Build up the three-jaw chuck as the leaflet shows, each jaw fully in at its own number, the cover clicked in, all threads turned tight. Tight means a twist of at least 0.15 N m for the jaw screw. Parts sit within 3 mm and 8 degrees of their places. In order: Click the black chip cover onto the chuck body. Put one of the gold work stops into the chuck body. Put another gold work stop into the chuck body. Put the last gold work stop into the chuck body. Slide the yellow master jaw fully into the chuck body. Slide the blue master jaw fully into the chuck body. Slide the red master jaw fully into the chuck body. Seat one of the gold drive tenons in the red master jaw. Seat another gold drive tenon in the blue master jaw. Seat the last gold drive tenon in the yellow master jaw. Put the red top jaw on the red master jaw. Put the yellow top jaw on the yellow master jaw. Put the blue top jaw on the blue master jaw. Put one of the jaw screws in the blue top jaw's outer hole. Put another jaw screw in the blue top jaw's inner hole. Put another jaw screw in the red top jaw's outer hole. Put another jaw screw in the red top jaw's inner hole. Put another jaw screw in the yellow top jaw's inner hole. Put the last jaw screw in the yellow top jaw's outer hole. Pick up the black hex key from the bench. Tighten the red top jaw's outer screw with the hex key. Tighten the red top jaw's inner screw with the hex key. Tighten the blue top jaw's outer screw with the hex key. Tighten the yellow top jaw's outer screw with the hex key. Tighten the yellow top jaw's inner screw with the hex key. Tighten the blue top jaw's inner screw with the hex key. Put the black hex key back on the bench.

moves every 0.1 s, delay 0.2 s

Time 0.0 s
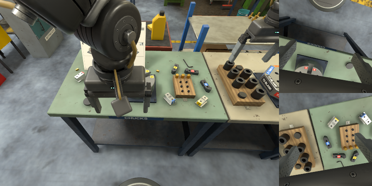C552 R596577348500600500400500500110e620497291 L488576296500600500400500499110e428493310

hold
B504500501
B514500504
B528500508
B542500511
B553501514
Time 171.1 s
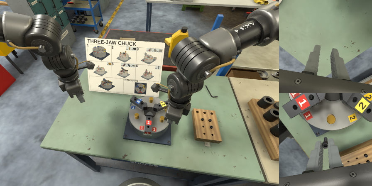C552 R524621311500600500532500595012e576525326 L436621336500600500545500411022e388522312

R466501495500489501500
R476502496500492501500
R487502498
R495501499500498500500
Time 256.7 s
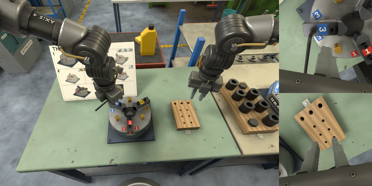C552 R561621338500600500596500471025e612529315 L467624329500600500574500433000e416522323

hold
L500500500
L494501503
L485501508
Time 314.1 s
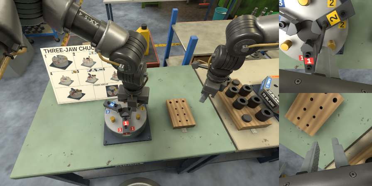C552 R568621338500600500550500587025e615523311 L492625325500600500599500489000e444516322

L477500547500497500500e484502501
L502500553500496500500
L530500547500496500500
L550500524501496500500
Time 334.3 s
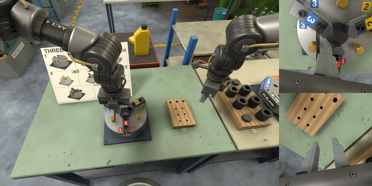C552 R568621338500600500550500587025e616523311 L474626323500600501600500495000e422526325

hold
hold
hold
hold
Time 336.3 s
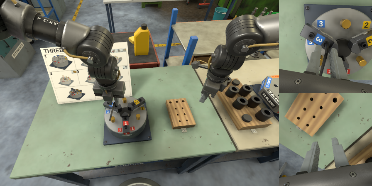C552 R568621338500600500550500587025e615523311 L471626333500600506600501492018e417527325

hold
hold
hold
hold
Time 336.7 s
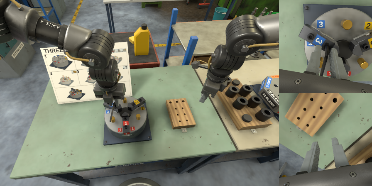C552 R568621338500600500550500587025e615523310 L471627333500600506600501492018e418528325

hold
L501499500
hold
hold
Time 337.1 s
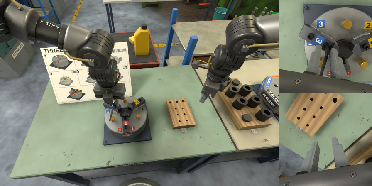C552 R568621338500600500550500587025e615523311 L471627333500600506600501492018e418528325

hold
hold
hold
L500500500500500499482
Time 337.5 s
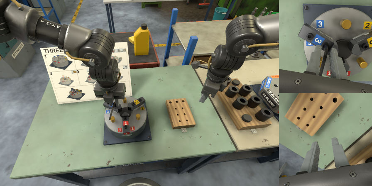C552 R568621338500600500550500587025e615523311 L471627333500600506600501492018e418527325

hold
hold
hold
hold
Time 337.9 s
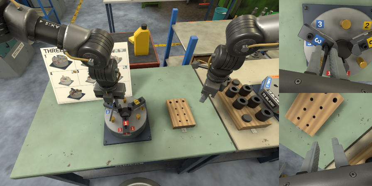C552 R568621338500600500550500587025e615523311 L471627333501600506600500492006e417528325

hold
L500500500500506501500e503497500
L499500500498520501500
L499501500496532502500
L499501501495538501500e503495499
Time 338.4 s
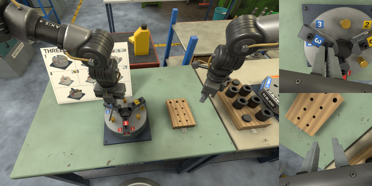C552 R568621338500600500550500587025e615523311 L471627333500600505598501482005e418527325

L499502501497540502500
L499502501498541501500
L499502501499541501500
L499502501499541501500
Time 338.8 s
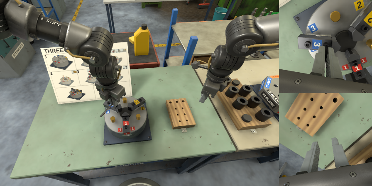C552 R568621338500600501550500587025e615523311 L471627334500600501580501441005e419525325

L500502501500541501500
L500502501499541500500
L501502501499536500500e505494499
L501502501499523500500
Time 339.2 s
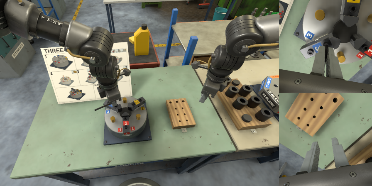C552 R568621338500600501550500587025e615523311 L470627334500600501533501406006e420523324

hold
hold
hold
L501500500499488499500
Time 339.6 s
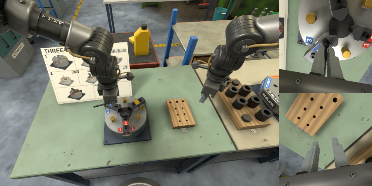C552 R568621338500600501550499587025e615523311 L470627334499600501516501401007e421522324

R499500501500501500504 L502499499499476499500
R496498500498503501500 L502495499499478500500
R490495499496507502500 L502490499500488500500
R484492497494512504500 L503487499502489500500
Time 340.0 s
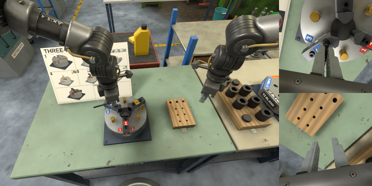C552 R568621338500600500551500586025e615523310 L470627334500600500534500406005e420522324

R478490497493516506500 L503488500504481501500
R472488497491520508500 L503492500505469504500
R466485499490524510500 L504494501506460505500
R463484499490526512500 L505495501506457506500e526496501
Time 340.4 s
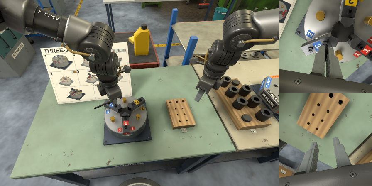C552 R561618337493600493564510576029e613523312 L471623334498600503553503415005e420521324

R462483499491527513500 L504495500505457507500e528496500
R463483499492527514500 L504495499504459508500e530497500
R462483499493527515500 L504495498503459508500
R461482500494527516500 L504496498502459508500e529497499
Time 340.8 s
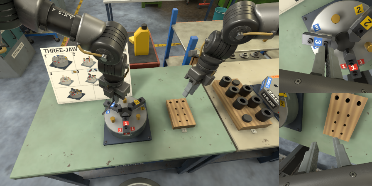C552 R547611337474596486583529548029e613525312 L473620334487599506589514457005e429519324

R461483501496526516500 L504496497501458508500e528495497
R462482503497527516500 L504496497500458508500e526496497
R463482503499526516500 L504496496498459508500e522499497
R464481504500526516500 L504495496497459508500e517503499
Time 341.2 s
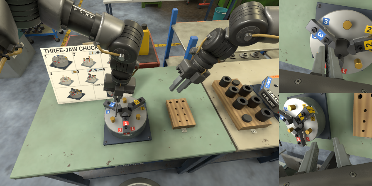C552 R530604337449586494585551510029e619533310 L474619333474597496595526516005e442518323

R465484504501525515500 L505495496496459507500e515501498
R467491505502521512500 L506495495495459506500e508506501
R468500505502516510500 L507496496495459506500e502508502
R472509506502509506500 L507496496494459505500e497510504
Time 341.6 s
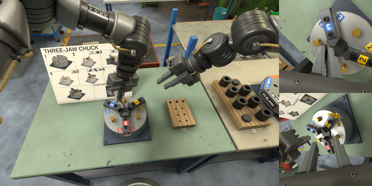C552 R517598339435574514573567485029e621538310 L476617332473593476570536562005e448519323

R476517507 L508496496493459504500e490511505
R481518506 L509495496492459502500e480514507
R485515505 L510495496492459501500e472513507
R489510502 L511495497492459501500e464513506
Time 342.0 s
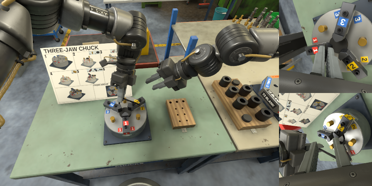C552 R507603341432571521568571480029e615543315 L480615330487589456526546585005e445523325

R493507502 L511495498492459500500
R496504500 L512495498492458498500
L511494500492458497500
L511495501493459496500
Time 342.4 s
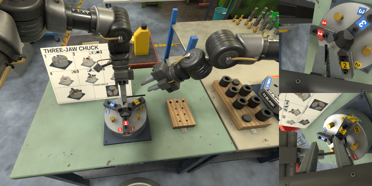C552 R504606342432571521568571480029e612545317 L484613329510584447484554583005e434527326

L512494502493459495500
L512494502494459494500
L512495503494458493500
L513497503495460493500
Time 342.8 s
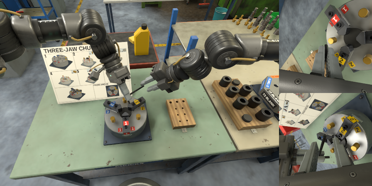C552 R504606342432571521568571480029e612546317 L489611330546577456444563554005e405546324

L514501502497465494500
L515506500498478496500
L515510498499490498500
L513510497
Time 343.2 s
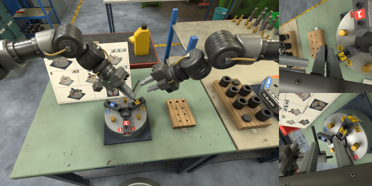C552 R504606342432571521568571480029e612546317 L494611331567571479432570521005e392559318

L509509498
L504505499
hold
hold
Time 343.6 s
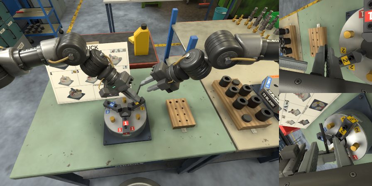C552 R504606342432570521568571480029e611546317 L497615330567571480432570520005e393562319

hold
hold
R497504502
R493508503499500500500
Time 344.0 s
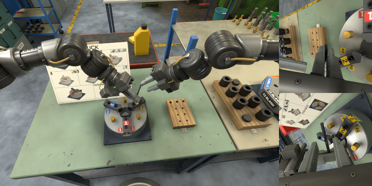C552 R504606342432571521568571480029e612546317 L498615330568571480432571520005e394562319

R490511504
R489510505
R489510504
R491510503e490503505
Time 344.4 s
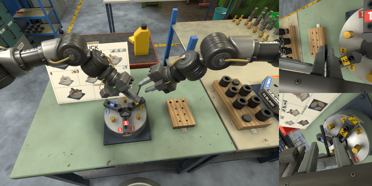C552 R501609343432571520568571480029e608548319 L498615330567571480432570520005e394562319

R494507501e494503504
Re497500502 L500500499
hold
R500499500500500500470
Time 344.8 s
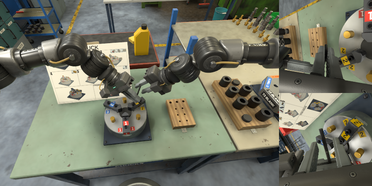C552 R498613344432571520568571480029e606550321 L498615330567571480432570520005e394562319

hold
hold
hold
hold
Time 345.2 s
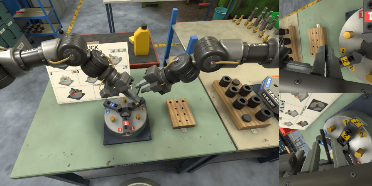C552 R498612344432571520568571480008e605549321 L498615330567571480432570520005e393562319

hold
hold
hold
L500500500501500500522
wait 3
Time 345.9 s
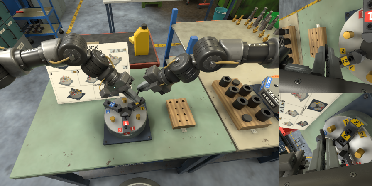C552 R498612344432571520568571480005e605549321 L498615330567571480432570521013e393562319

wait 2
L498497500
L494494501
L489488503
L484483505
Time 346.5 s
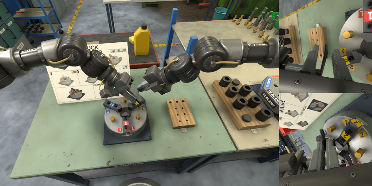C552 R498612344432571520568571480005e605549321 L497614330567571480432570521027e393562319

L477482505500503502500
L470488504502510505500
L465497502504518509500e501468504
L463505501506523512500
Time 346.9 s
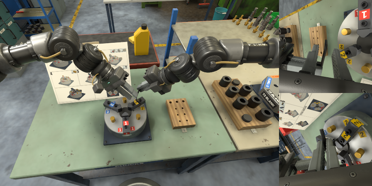C552 R498612344432571520568571480005e606549321 L490608332566572479431569522027e389556317

L463508501507525514500
L463510501508526514500
L462510501510527513500e517467505
L462511501511527512500e513465502
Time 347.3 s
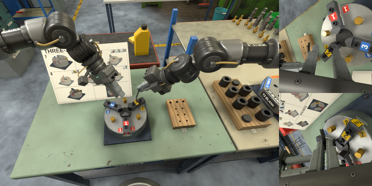C552 R498613344432571520568571480005e605550321 L476610332546583468432556548027e393544319

L462510502512527510500e512468500
L463509503512526509500e507473498
L463509504513526508500e505474496
L464509504514526507500e500476494
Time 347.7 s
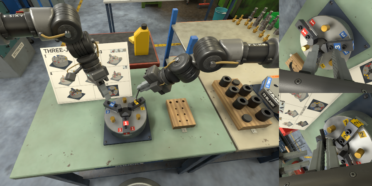C552 R498612344432571520568571480005e605549321 L461614333522592469448538577027e397532320

L464509505515526506500
L465509505515526505500
L468508505514524503500
L472506504512521502500
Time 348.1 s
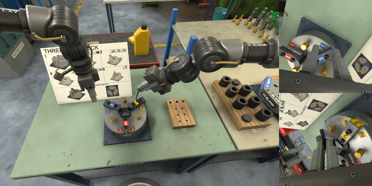C552 R498613344432571520568571480005e605550321 L447618335505598483476518595027e394525317

L478505504510517501500
L485504503507512500500
L490503502505507500500
hold
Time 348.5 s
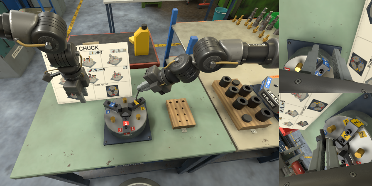C552 R498613344432571520568571480005e606550321 L438620336500600497502503600027e388525313

L499500500501501500500
hold
hold
B500500501
B500500510
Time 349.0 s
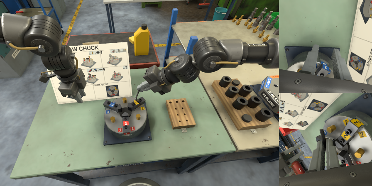C552 R498613344432571520568571480005e605550321 L436621337500600500507500600027e386525312

B500500526
L498500499 B500500545
L496500499500500500500 B500500558
R496500499 B500500567
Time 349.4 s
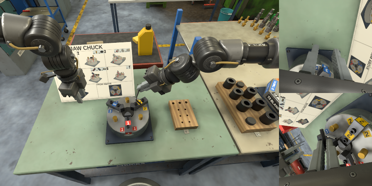C552 R498613344432571520568571480005e605550320 L435620336500600500507500600027e385525312

L498500499 B500500570
B500500566
R501499500 B500500554
B500500538
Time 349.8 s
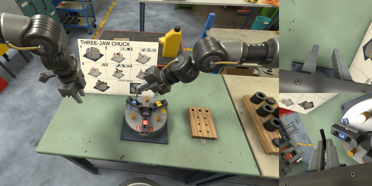C552 R498613344432571520568570480005e606550321 L435621336500600500507500600027e386525312

L503499500 B500500520
R503500500
L503500501
hold
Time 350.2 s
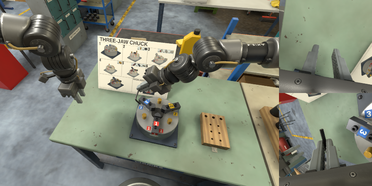C552 R498612345433571520568570480005e606550321 L436621336500600500507500600027e386525312

hold
hold
R506500501500499499500
R516500504499499497500
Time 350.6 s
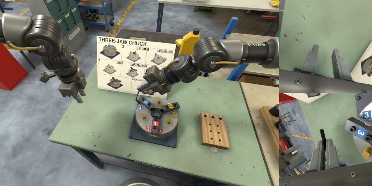C552 R498613344432571520568571480005e605550321 L436621337500600500507500600027e386525312

R528501507498498495500
R536502509498497493500
R546504511498496491500
R553506513498496490500
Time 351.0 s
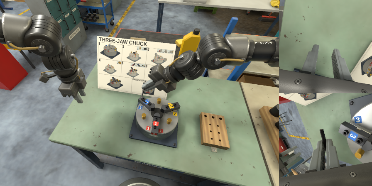C552 R507613347436575517572566480005e610547318 L436621337500600500507500600027e386525312

R556509514497496489500e520484487
R557512514497496489500
R557516515498495489500
R556519514498495489500
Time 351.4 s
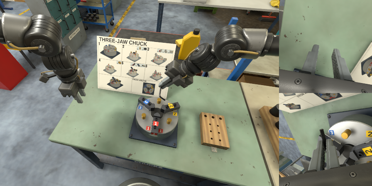C552 R528616352446583511582555483005e617542313 L436620337500600500507500600027e386525312

R555522514498496489500
R554523514498496489500
R554525514499496489500e502498499
R553526513499496489500e499499501
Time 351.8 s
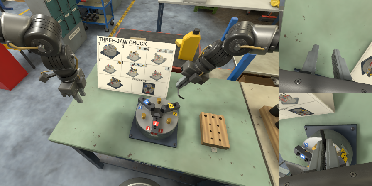C552 R547623357456590507588544486005e620541311 L436620337500600500507500600027e386525312

R553526514499496489500e496500503
R552526513499496489500
R553524514499496490500
R554525514499496489500
